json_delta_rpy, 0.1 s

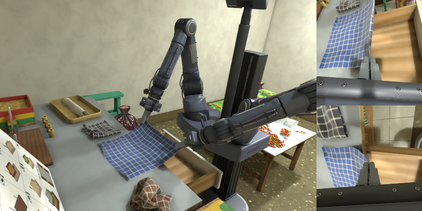R 407 -187 854, 42 0 -91, -91 -3 -42, 2. L 405 90 856, 30 -71 -64, -91 0 -42, 2. Base. Camera 997 675 1390, -57 -72 -39, -80 59 7

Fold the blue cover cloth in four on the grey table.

{"right": {"grip": 0.00}, "left": {"grip": 0.00}}
